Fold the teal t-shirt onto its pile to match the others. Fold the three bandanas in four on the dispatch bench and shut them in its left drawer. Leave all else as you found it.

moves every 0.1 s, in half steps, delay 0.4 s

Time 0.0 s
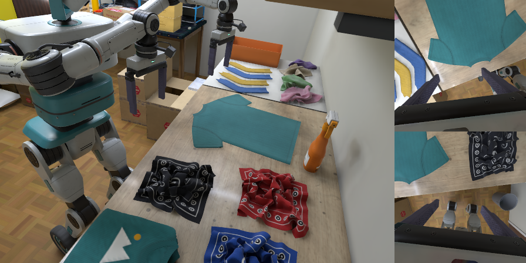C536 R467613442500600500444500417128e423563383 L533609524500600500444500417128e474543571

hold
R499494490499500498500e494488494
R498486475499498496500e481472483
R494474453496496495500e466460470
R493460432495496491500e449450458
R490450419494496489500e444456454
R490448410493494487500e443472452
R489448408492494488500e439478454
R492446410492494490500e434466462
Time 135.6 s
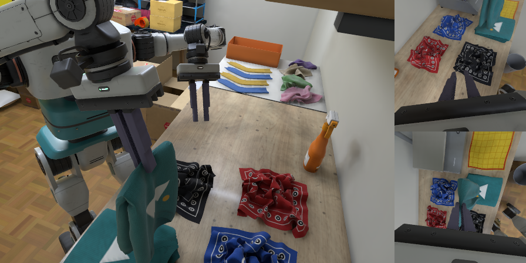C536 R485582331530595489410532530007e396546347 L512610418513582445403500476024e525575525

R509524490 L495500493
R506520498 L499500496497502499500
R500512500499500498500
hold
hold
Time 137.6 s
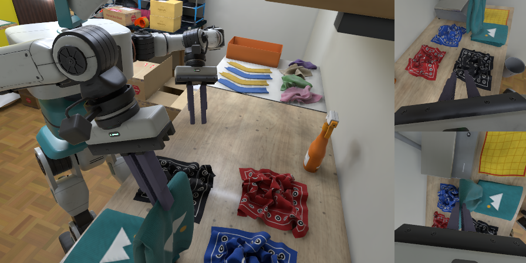C536 R493591321539591487413541528007e397553345 L510610414512577437402500482024e524576527

R504504499
R506510498497500499500
R506516498
R502518499499500496500
R496520501498500494500
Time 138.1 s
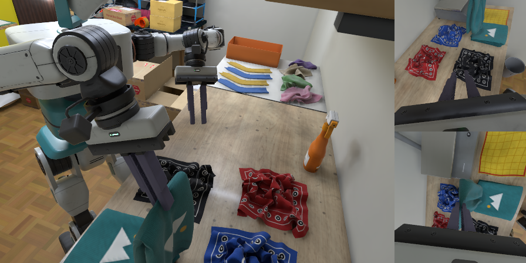C536 R493592321539591487413541528007e397553345 L510610414512577437402500482024e524576527

R486520503497500492500
R477516506496500489500
R467516509495500487500
R462518511495500487500
R462520513497500486500
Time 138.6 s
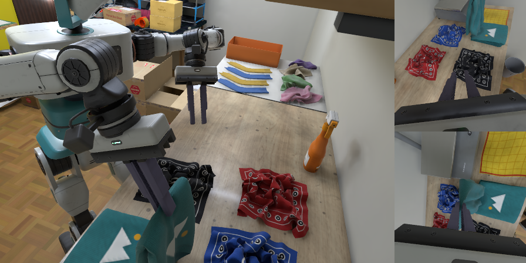C536 R494596321541590485414544528007e395555343 L510610414512577437402500482024e524576527

R464522513497498486500
R466524512496498489500
R468526511496500489500
R470528511495500487500
R469528509495500487500
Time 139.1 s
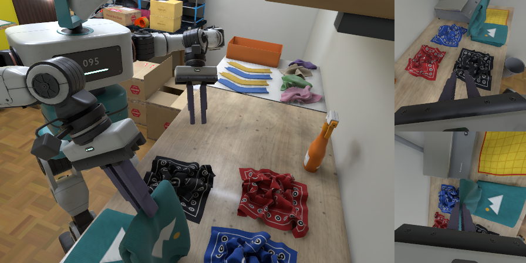C536 R486601323552584481420555526006e377559337 L510610414512577437402500482024e524576527

R469528509496500489500
R470530511496500489500
R470530511495500487500
R470530511497500486500
R469530509497498484500
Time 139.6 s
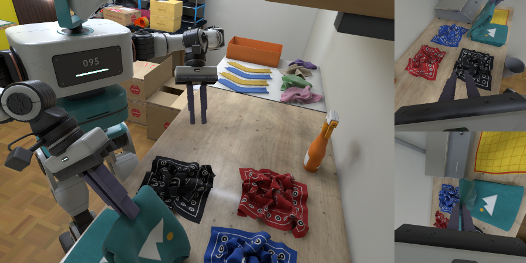C536 R477608326562576478428565523006e361566334 L510610414512577437402500482024e524576527

R471530508495498485500
R472530510495500487500
R472530510495500487500
R471530508495500485500
R473530507495500485500
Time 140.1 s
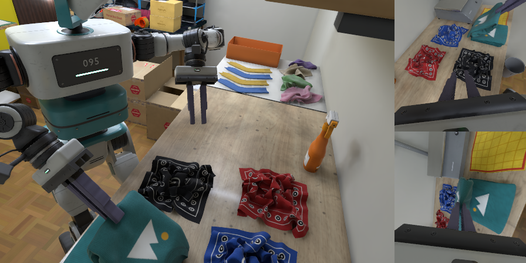C536 R468616329571566475437575520006e346573336 L510610414512577437402500482024e524576527

R475530509495500485500
R477528508495500485500
R481526507495500485500
R489518506496500489500
R494512502498500494500
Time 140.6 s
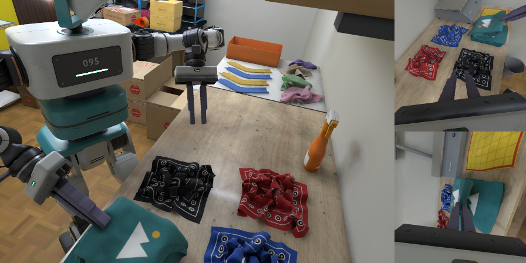C536 R461624331579554472448584516006e333581340 L510610414512577437402500482024e524576527

R496508501499500496500e488522508
R497508503499498496500e488536513
R494508502499500496500e484542516
R497508503496500495500e485546518
R498508507498498494500e485552522
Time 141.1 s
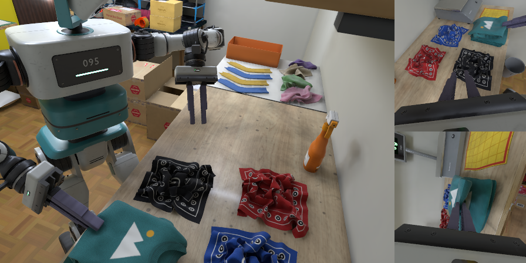C536 R457630333585544470458590513006e326585344 L510610414512577437402500482024e524576527

R494508502498500494500e485556529
R489510498498502494500e483552531
R489510498498502494500e485542529
R493508498e490526519
hold
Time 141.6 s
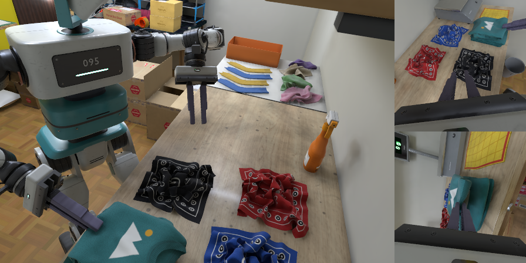C536 R456632334587540471461592511006e323597349 L510610414512577437402500482024e524576527

hold
hold
hold
hold
hold
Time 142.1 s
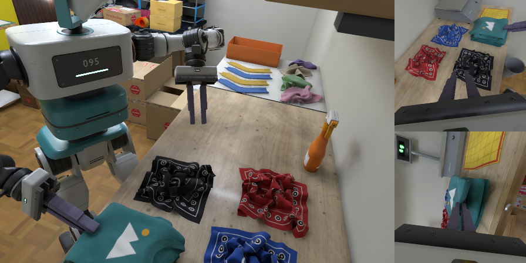C536 R454634334588537470465593510006e319606354 L510610414512577437402500482024e524576527

R496500501
R492502503e493504509
R487502507e488508515
R484504510e485508518
R484504508e483506519
R485502505e484504516
R487502507499502498500
R491502505
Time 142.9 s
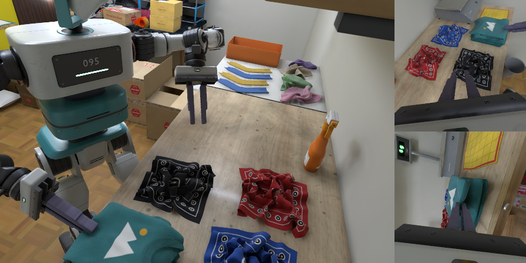C536 R452634334588537469465593510006e318606356 L510610414512577437402500482024e524576527

hold
R498500501
hold
hold
hold
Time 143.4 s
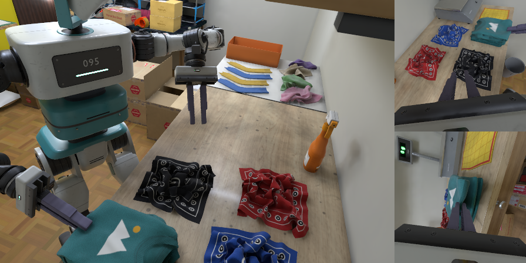C536 R448635336588536469466593510006e314608360 L510610414512577437402500482024e524576527

hold
hold
hold
R500500500500500500521
hold
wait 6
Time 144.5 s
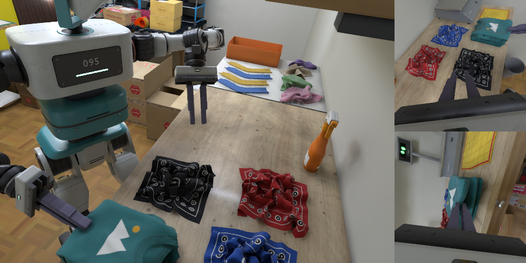C536 R448635336588536469465593510026e314607360 L510610414512577437402500482024e524576527

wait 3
R496500501501500502500
R489500504502498506500e494486500
R481498507503498508500e485474501
R474498509503500509500e483462500
R468498511505500513500e482450498
R465498510506500517500e485442495
R472496510507500519500e495434485
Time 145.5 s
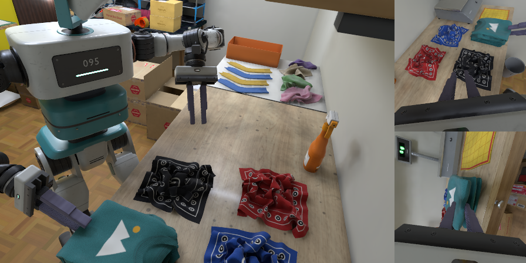C536 R447635337587538469464593510027e313606360 L510610414512577437402500482024e524576527

R482494509507500519500
R489492504507500519500
R488490502507500519500e517424477
R489490504507500519500e519438481
R489490506507500519500e520442485
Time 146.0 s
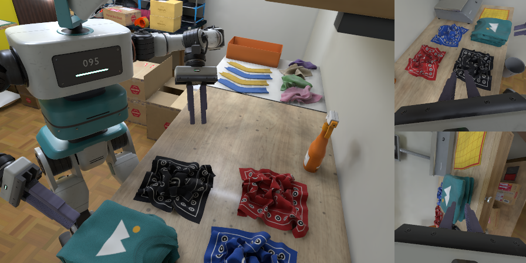C536 R439635339582550471452586514027e309592359 L510610414512577437402500482024e524576527

R491490505507500519500e529426486
R496482499507500519500e534412488
R501478497507500519500e542404492
R505472496507500519500e548404498
R508470497507500519500e548414504
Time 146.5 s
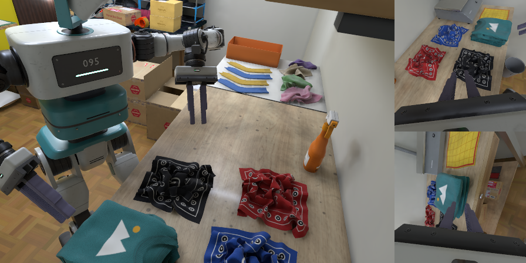C536 R436632341570567476436574520027e316569352 L510610414512577437402500482024e524576527

R508470497507500519500
R508470497507500519500
R508472497509500518500
R506476500508500516500
R506478500505500513500
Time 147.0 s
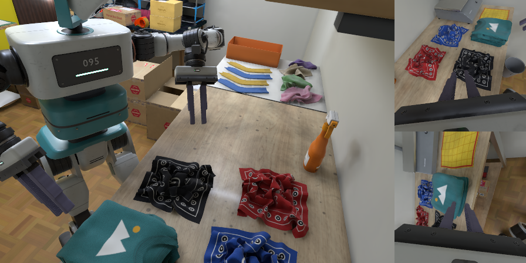C536 R436626340558579479425561524027e326549351 L510610414512577437402500482024e524576527

R504482499503500509500
R502486499503500508500
R502492499502500506500
hold
hold
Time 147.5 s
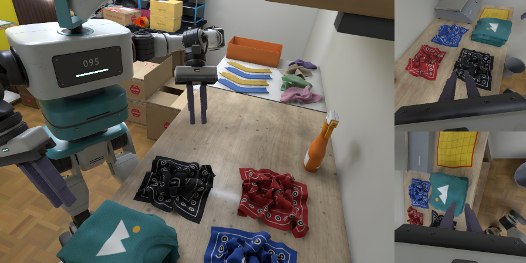C536 R438618340544588484416547527027e337536353 L510610414512577437402500482024e524576527

R501498502 L496500501500502500500
R508488512501500502500 L483504512504508501500
R519478523502500506500 L465506527513514500500
R528468532505502507500 L451508541519522500500
R535462539505502509500e548472504 L440510546523526500500
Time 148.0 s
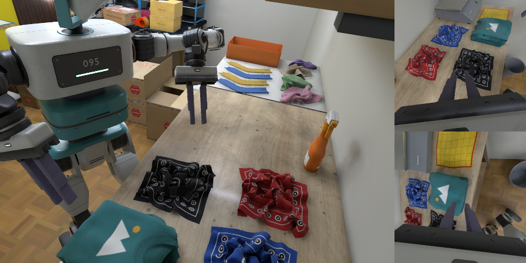C536 R439616340540590486414543528027e339535353 L510610414512577437402500482024e524576527

R536458542504500511500e551486495 L435510550524528502500
R536460542506500511500e552496490 L437510550524528502500
R532466536505502509500e544500491 L448508544522524501500
R524472527502502506500e535500492 L459506534517518500500
R514484516501500504500e520502495 L475504519509510501500
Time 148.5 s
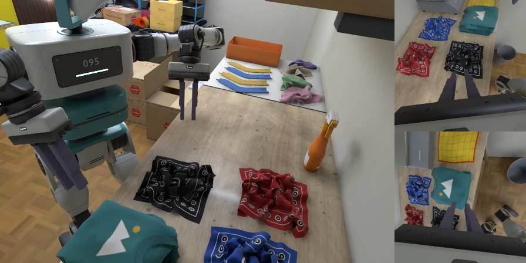C536 R444610346535593488412538530027e347529355 L500612422503584446400502497024e524575526

hold
R500500500 L500500500500502500500
hold
L500500500
hold
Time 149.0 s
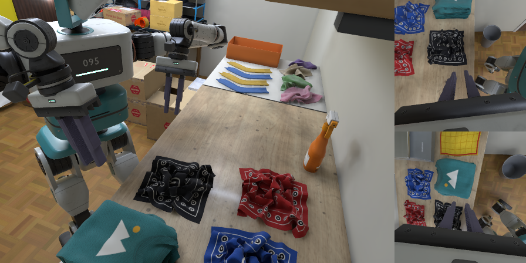C536 R451601355528596490410530531027e358528353 L487614432494592461401500516024e525573523

hold
hold
R497500497503504497500
R491498493508508493500
R485496488513512489500e459514493
R483496487520516485500e447520495
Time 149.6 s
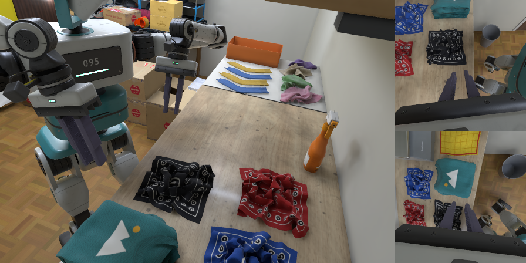C536 R451601355528596490410530531027e358528353 L487614433493592461401500517024e525573523

R478496486525520481500e434530493
R476494487528524477500e425544492
R479492488533526474500e421554494
R481492494536526470500e421562498
R484488497540524469500e422570502
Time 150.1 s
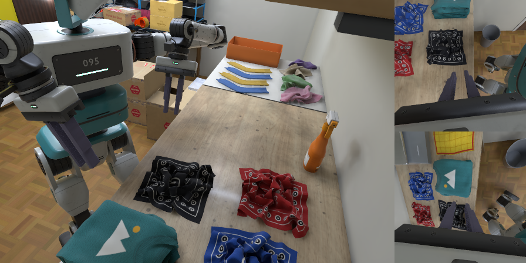C536 R447601352539592500419534547027e346533351 L487614433493592461401500517024e525573523

R488486502541524466500e428576506
R495484504541522466500
R498482507540520469500
R501482508539516472500
R501482510535514473500
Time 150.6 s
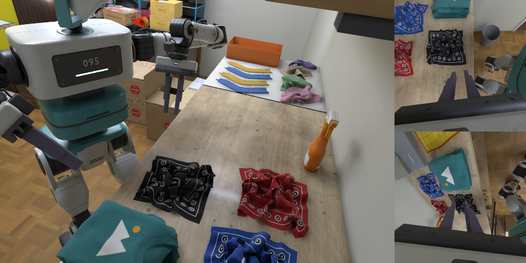C536 R443598350562577516440533573027e329547350 L487614433493592461401500517024e525573523

R503482508530512477500
R503484508523508481500
R502488506517504488500
R501494504510502492500
R501498502
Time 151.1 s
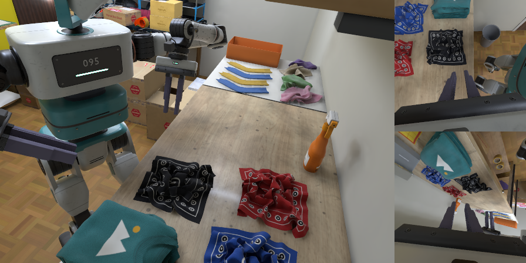C536 R443593353584548527462516591027e315570353 L487614433493592461401500517024e525573523

hold
hold
hold
R499500496
R497502492500502500500
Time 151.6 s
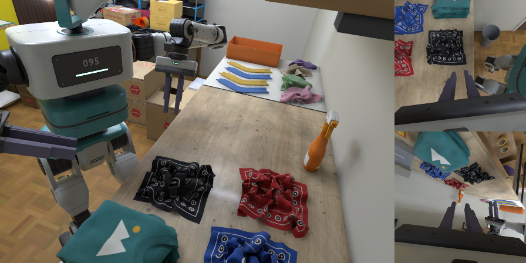C536 R443591354588538529466509593027e312578354 L487614433493592461401500517024e525573523

R495504491502502499500
R493506487502502499500
R492508484502502499500e499524503 Le502500499
R492512484504502499500e501532502
R494512483506502498500e501536502
R494518483506502500500e504538501
